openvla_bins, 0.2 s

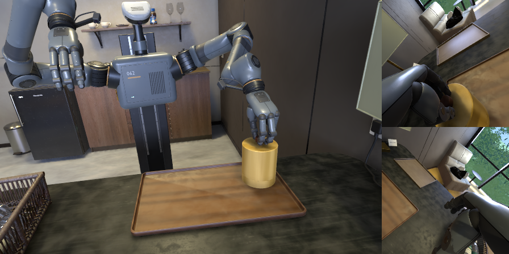R -294 -124 601, 8 92 38, 29 34 -90, 96, tips 17 -13 122, 29 106 123, 6 107 125, -18 107 121. L 203 32 679, 8 93 36, -30 -32 90, 23, tips 16 -25 124, 25 -64 125, 6 -66 125, -14 -42 56. Camera 453, -7 -92 -38

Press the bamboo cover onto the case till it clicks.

128 128 128 128 128 128 255 128 128 128 128 128 128 128 128 128 128 128 128 127 118 125 128 128 128 86 128 130 128 128 124 128 128 126 128 128 128 130
